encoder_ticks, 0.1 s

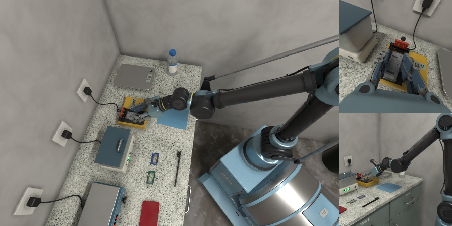R joints -40 8 132 21 36 154, 757 493 72, 48 68 -55, 82 -58 0, 39. Camera 333 595 843, 38 -28 -88, -57 -82 1
1589,2134,3547,2283,2454,3806,39

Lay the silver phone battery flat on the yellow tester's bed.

1589,2134,3547,2285,2454,3805,54
